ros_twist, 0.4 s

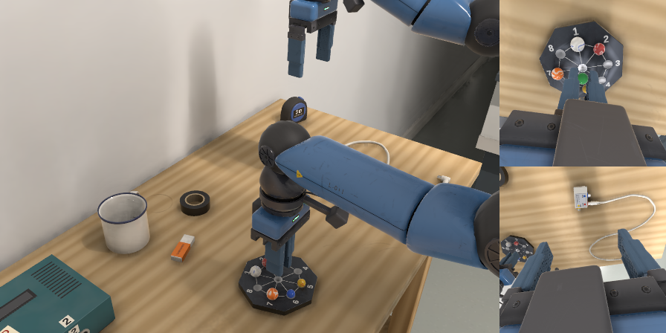R 619 -157 1094, 0 0 -100, 0 -100 0, 94. L 479 143 872, 0 0 -100, 0 -100 0, 14. Camera 172 638 1447, 50 -67 -55, -80 -60 1

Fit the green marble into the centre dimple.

right_twist: {linear: {x: 0.000, y: 0.000, z: 0.000}, angular: {x: 0.00, y: 0.00, z: 0.00}}
right_gripper: {position: 0.094}
left_twist: {linear: {x: 0.001, y: 0.001, z: -0.047}, angular: {x: 0.00, y: 0.00, z: 0.00}}
left_gripper: {position: 0.000}
